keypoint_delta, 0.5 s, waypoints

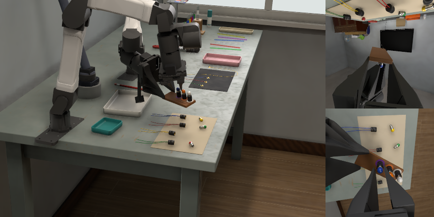R 62 572 1567, 18 98 11, 98 -17 -11, 19. L 32 603 1597, 69 21 -69, 72 -23 66, 41. Camera 714, 1 38 92, 100 -3 0

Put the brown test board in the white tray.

R504498501511501468487499532 L499501500495501495509497507
